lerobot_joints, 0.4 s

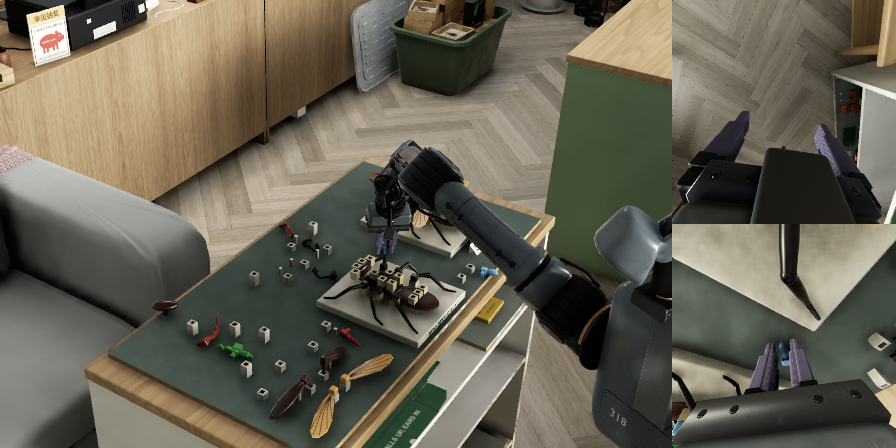R joints 144 51 81 82 44 26 -128, 5 -845 872, -8 -22 -97, 91 -42 2, 19. L joints 22 -10 -37 90 13 -115 26, 462 -37 707, 0 0 -100, 0 -100 0, 94. Torso joints 249. Base. Camera 1135 634 2110, -47 -70 -54, -84 55 2
{"right_j1.pos": 144.2, "right_j2.pos": 51.0, "right_j3.pos": 80.6, "right_j4.pos": 82.4, "right_j5.pos": 44.5, "right_j6.pos": 26.4, "right_j7.pos": -128.4, "right_grip.pos": 21, "left_j1.pos": 22.4, "left_j2.pos": -10.4, "left_j3.pos": -36.9, "left_j4.pos": 90.2, "left_j5.pos": 13.1, "left_j6.pos": -114.7, "left_j7.pos": 25.8, "left_grip.pos": 100, "t1.pos": 248.9, "forward.pos": 0.0, "left.pos": 0.0, "turn_left.pos": 0.0}

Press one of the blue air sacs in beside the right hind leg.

{"right_j1.pos": 143.8, "right_j2.pos": 51.5, "right_j3.pos": 81.0, "right_j4.pos": 82.2, "right_j5.pos": 44.2, "right_j6.pos": 25.9, "right_j7.pos": -128.5, "right_grip.pos": 21, "left_j1.pos": 22.4, "left_j2.pos": -10.4, "left_j3.pos": -36.9, "left_j4.pos": 90.2, "left_j5.pos": 13.1, "left_j6.pos": -114.7, "left_j7.pos": 25.8, "left_grip.pos": 100, "t1.pos": 249.0, "forward.pos": 0.0, "left.pos": 0.1, "turn_left.pos": 0.0}
